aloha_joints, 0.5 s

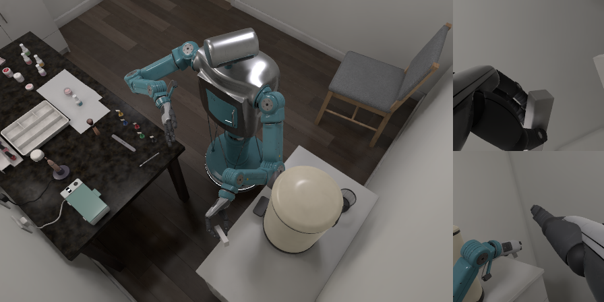R joints 80 33 -50 125 -115 49 -97, 433 55 1174, -19 86 -47, 91 34 26, 28, tips 55 104 74, 26 141 100, 5 154 101. L joints 47 32 -9 106 6 -71 -45, 649 416 1047, 51 76 -40, -83 55 -3, 17, tips 15 -28 124, 21 -62 124, 3 -57 126. Torso joints 252. Camera 868 643 2246, -37 -32 -87, -64 77 -1
[0.813, 0.559, -0.162, 1.857, 0.099, -1.244, -0.779, 0.17, 0.015, -0.028, 0.124, 0.021, -0.062, 0.124, 0.003, -0.057, 0.126, 1.392, 0.575, -0.880, 2.180, -2.007, 0.857, -1.696, 0.29, 0.055, 0.104, 0.074, 0.026, 0.141, 0.100, 0.005, 0.154, 0.101, 0.252]

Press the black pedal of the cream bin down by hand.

[0.577, 0.728, 0.098, 2.221, 0.583, -1.216, -0.866, 0.01, 0.013, -0.042, 0.120, 0.021, -0.059, 0.123, 0.004, -0.046, 0.121, 1.343, 0.395, -1.135, 2.059, -2.134, 0.719, -2.078, 0.30, 0.056, 0.104, 0.074, 0.026, 0.144, 0.096, 0.005, 0.154, 0.102, 0.252]
